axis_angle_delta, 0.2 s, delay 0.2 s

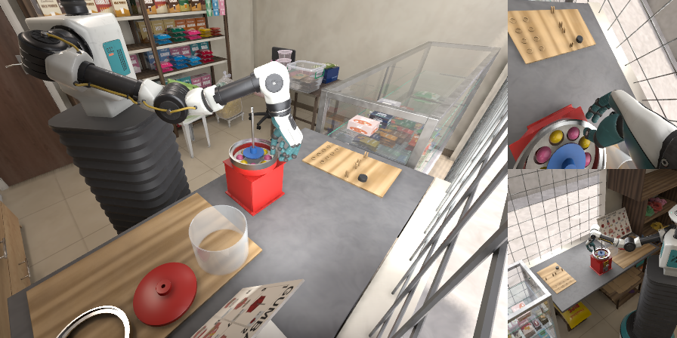R 627 -148 190, -41 3 -91, 90 -15 -41, 15, tips 15 32 125, 24 62 125, 6 62 125, -10 41 64, -22 40 58. Base. Camera 664 -738 584, -15 78 -61, 99 17 -3

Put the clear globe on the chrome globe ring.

position: -0.2 -1.7 3.0; rotation: -0.12 0.99 -0.01 0.7; gripper: 1.6; thumb: 0.0 0.0 0.0; index: 0.0 0.0 0.0; middle: 0.0 0.0 0.0; ring: 0.0 -0.1 0.1; little: 0.1 0.0 0.1
base: 0.0 0.0 0.0
